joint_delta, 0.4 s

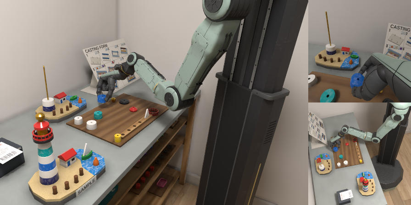R joints 88 18 88 28 -73 -5, 234 -591 80, 39 10 -91, 26 -97 1, 26, tips 19 24 149, 20 85 150, 8 52 80, -14 49 72. Torso joints 702. Base. Camera 692 549 634, -51 -74 -43, -84 54 6

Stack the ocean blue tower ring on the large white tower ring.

R447560526473432565485t501519496i503480495m500500497r500501496 B500500500
